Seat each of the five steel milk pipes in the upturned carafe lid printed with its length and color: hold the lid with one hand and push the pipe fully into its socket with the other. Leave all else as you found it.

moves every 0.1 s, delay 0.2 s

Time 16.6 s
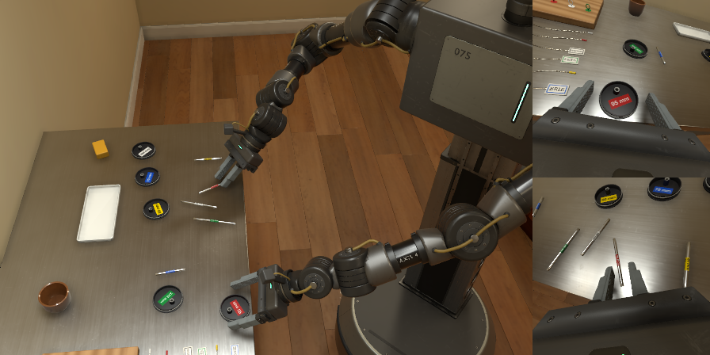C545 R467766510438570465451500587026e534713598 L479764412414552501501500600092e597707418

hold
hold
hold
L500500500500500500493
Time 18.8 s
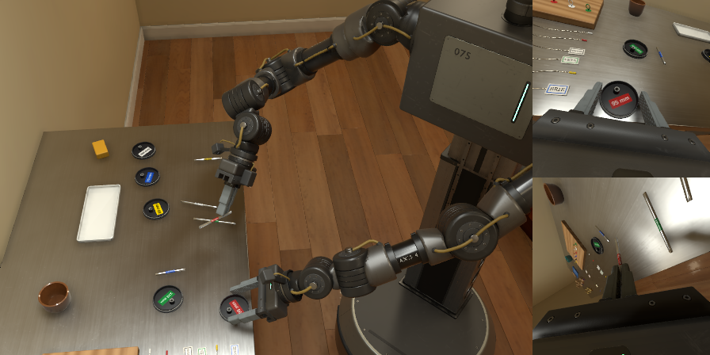C545 R472746461467571437545570555005e507717562 L479764412414552501501500600065e597707418

R507493450490520464500e482489457
R506494450492520464500e484488456
R507495450494520464500e487486456 Le498496499
R506497451496519465500e493490453
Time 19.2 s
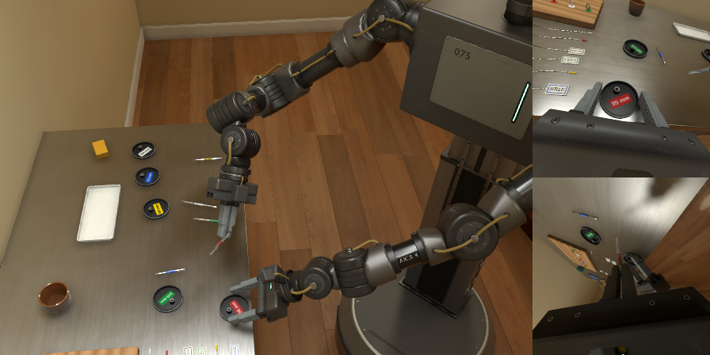C545 R475742441483571432585545527005e501717543 L479764412414552501501500600065e597707418

R505500454498514474500e498494455
R505503458499508485500
R503506467500504494500
R502509476
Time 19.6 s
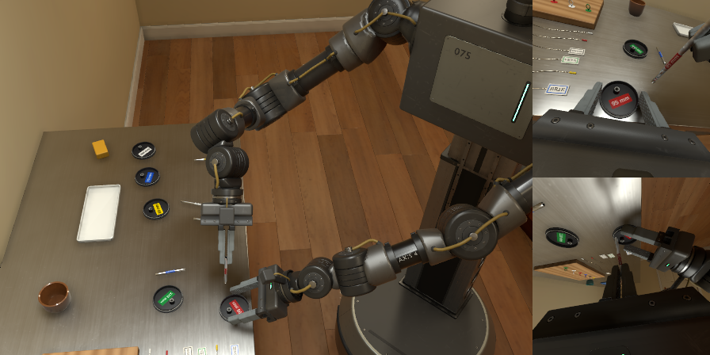C545 R477741422499571430600504502005e497713524 L479764412414552501501500600065e597707417

R501510487
R501509493
hold
hold
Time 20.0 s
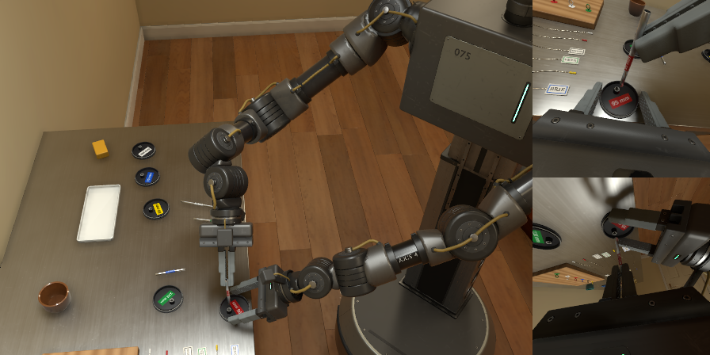C545 R478744412500571430600498499005e499713515 L479764412414552501501500600065e597707417

hold
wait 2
R499503500
R499505500
R499505500
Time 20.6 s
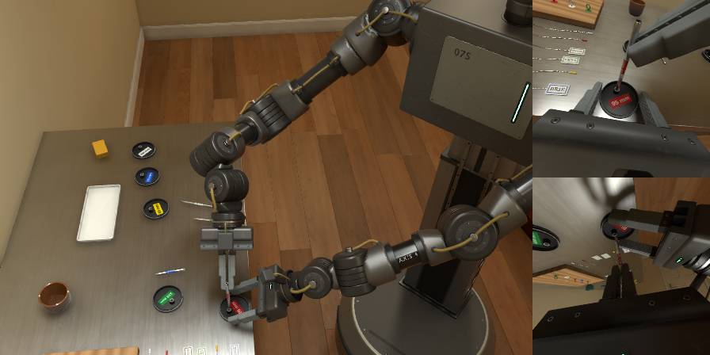C545 R478746411500571430600498499005e499713514 L479764412414552501501500600065e597707417

R500504500
R500504500
R501505500
R500505500
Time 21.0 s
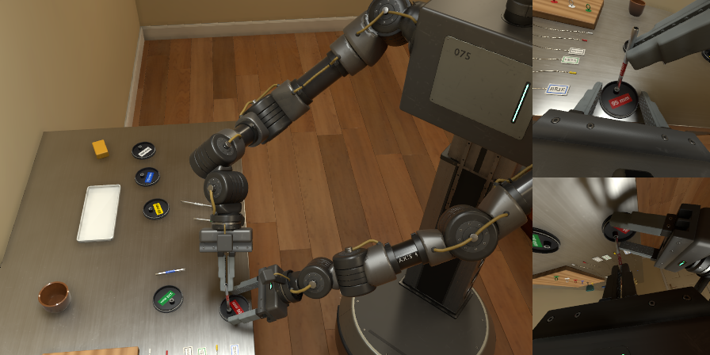C545 R477747411500571429600498499005e500714515 L479764412414552501501500600065e597707417

R500505500
R500503500
R500501500
hold
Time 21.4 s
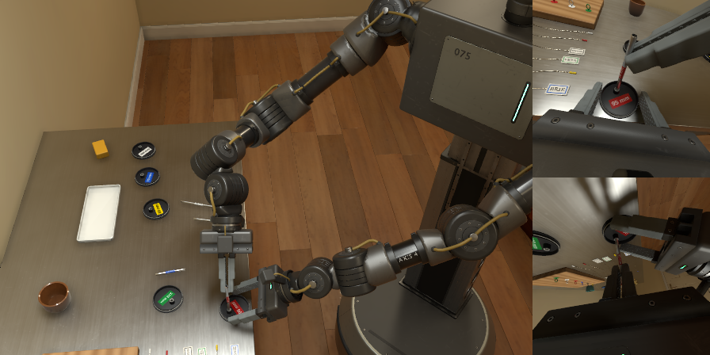C545 R477749411500571429600498499005e500715515 L479764412414552501501500600065e597707417

hold
R500500500500500500511
hold
hold
